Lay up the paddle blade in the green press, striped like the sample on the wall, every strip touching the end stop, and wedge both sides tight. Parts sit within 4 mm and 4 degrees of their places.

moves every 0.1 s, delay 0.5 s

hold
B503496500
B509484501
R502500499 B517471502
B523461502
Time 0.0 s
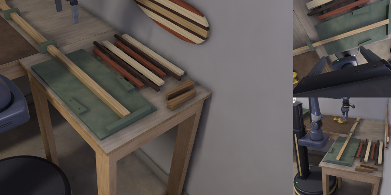C540 R436629520501600500564499423110e368563471

B524458502
B522462502
B516473502
B508487501
hold
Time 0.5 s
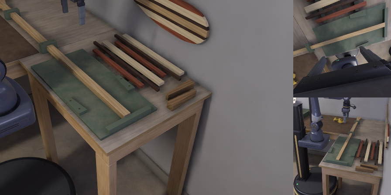C540 R445629517501600500565499424110e375563469

hold
hold
hold
R504508504500506500460
R509518509500514500460
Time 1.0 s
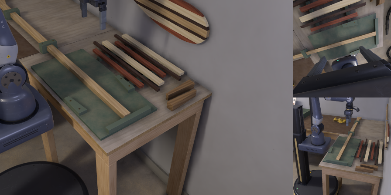C540 R461629512501600500565499424110e393563462

R514528515500521500460
R517534518500526500460
R519538520500529500460
R520539520500530499460
R519538520500530499460
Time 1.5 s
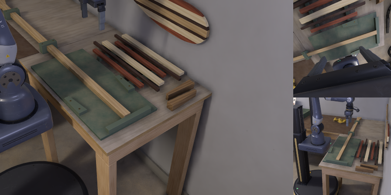C540 R462632513501600500560499420104e393563463

R519538521501529499460
R519538521501529499500
R519539520501530500500
R520539520500530500500
R520539521500530499500
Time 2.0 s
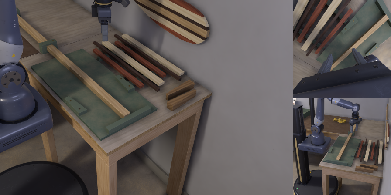C540 R471651524501600499513499401059e407565474

R519538521500530499500
R518536519501528499500
R514528515501522499500
R510519510501516499500
R505510505500509499500
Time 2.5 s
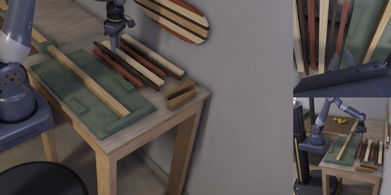C540 R482673536500600499458499409023e423572488

R502504502500504500500
hold
R500499499
hold
hold
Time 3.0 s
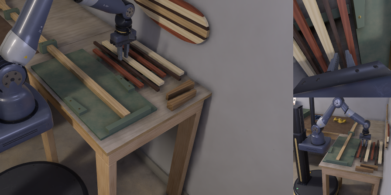C540 R489689545501600499424500435023e435583500

hold
hold
hold
R499499498
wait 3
R500507500
R500514500500499500500
R500518499
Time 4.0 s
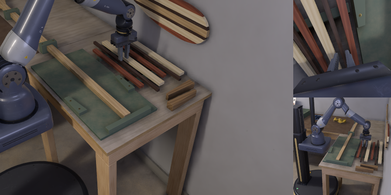C540 R489689545501600499424500435023e435584500

R500515499
R499510499
hold
hold
R500498499500500500477
hold
